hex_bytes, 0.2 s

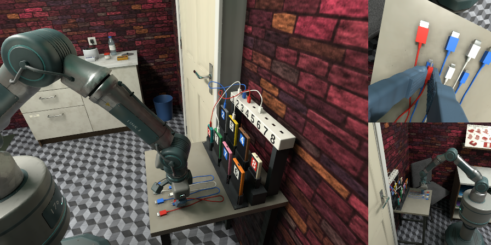R -54 608 479, -4 99 14, -25 -15 96, 6. Base. Camera 1360, -3 52 85, 100 6 0

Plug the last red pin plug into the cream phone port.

800800800800800800FFF800800800
